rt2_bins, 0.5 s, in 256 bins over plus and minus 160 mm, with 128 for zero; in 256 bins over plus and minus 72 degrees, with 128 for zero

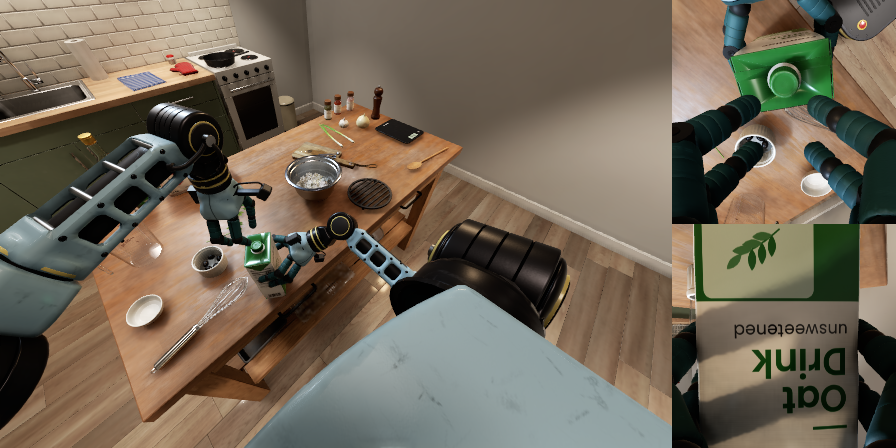R 436 -135 120, 45 78 -42, -86 50 0, 83, tips 18 -53 131, 19 46 132, -19 45 132, -19 -57 133. L 456 -118 256, 0 0 -100, -71 71 0, 30, tips 19 23 131, 19 -23 131, -19 -23 131, -19 23 131. Camera 108 -56 633, 45 -45 -77, -71 -71 0

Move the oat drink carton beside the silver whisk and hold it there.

0 129 128 131 128 128 128 99 128 128 128 128 128 128 128 128 128 128 128 128 128 128 128 128 128 128 186 128 128 128 128 128 128 128 128 128 128 128 128
